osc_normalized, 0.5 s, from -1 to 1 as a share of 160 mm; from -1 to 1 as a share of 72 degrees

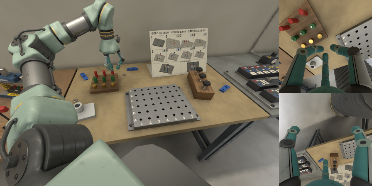R 417 -173 284, 0 0 -100, 0 100 0, 142, tips 0 -82 147, 71 41 147, -71 41 147. L 391 507 160, 0 0 -100, 77 -63 0, 19, tips 0 23 145, 12 -7 143, -13 -8 143. Base. Head 41 43. Camera 87 56 469, 55 48 -68, 66 -75 0

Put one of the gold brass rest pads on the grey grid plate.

[0.000, 0.000, 0.000, 0.000, 0.000, 0.000, -1.00, 0.000, 0.000, 0.000, 0.000, 0.000, 0.000, 0.000, 0.000, 0.000, -0.001, 0.142, -0.358, 0.000, 0.003, 0.104, 0.56, 0.000, 0.002, 0.006, 0.018, -0.008, 0.003, -0.018, -0.009, 0.003, 0.000, 0.000, 0.000, 0.000, 0.000]
